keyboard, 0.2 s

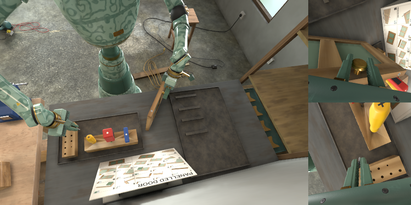R -298 796 220, 36 93 5, 1 5 -100, 6. L 143 729 393, -15 90 -40, -34 -43 -84, 30. Base. Camera 961, 10 90 43, 99 -11 0

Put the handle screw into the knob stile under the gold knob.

R> d34 r17 w37 i6 e3 l12 x6 L> x29
